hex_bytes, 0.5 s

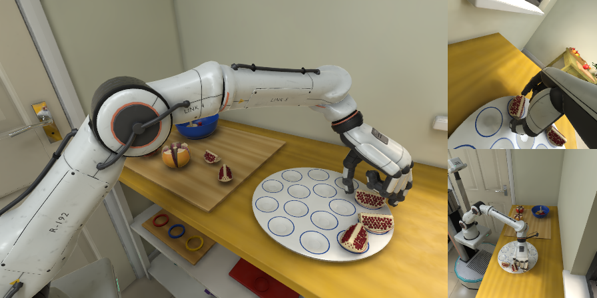R 336 412 462, -1 100 0, 83 0 -56, 48, tips 21 19 177, 21 114 178, 9 62 105, -14 57 93, -30 55 85. Base. Camera 452, -4 48 88, 100 9 0

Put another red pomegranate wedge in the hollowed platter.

7EC66E5ED80080181CA5C800800800800800800800800800800800800800800800800800800
